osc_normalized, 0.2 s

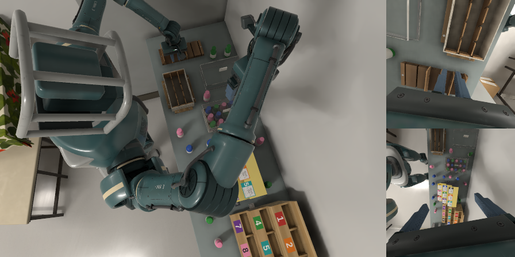R 426 -137 1399, -1 0 -100, 99 10 -1, 110. L 401 316 891, 0 0 -100, -98 20 0, 19. Base. Camera 171 -325 1973, 12 25 -96, 89 -46 0

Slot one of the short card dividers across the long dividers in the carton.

[0.000, 0.000, 0.000, 0.000, 0.000, 0.000, -1.00, 0.144, 0.250, -0.013, 0.000, 0.000, 0.000, 0.65, 0.000, 0.000, 0.000]
